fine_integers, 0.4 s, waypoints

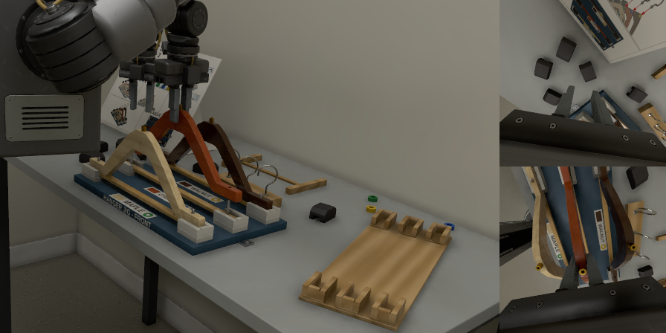R 372 89 1024, 1 0 -100, 97 25 1, 16. L 401 431 962, 0 0 -100, 74 -67 0, 32. Base. Camera -139 -1176 1359, 46 84 -30, 89 -45 9
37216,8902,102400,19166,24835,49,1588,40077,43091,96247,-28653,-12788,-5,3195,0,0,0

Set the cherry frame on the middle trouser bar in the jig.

37429,9010,101988,19172,24833,38,0,40107,43084,96234,-28651,-12787,-2,3195,-2,1,1
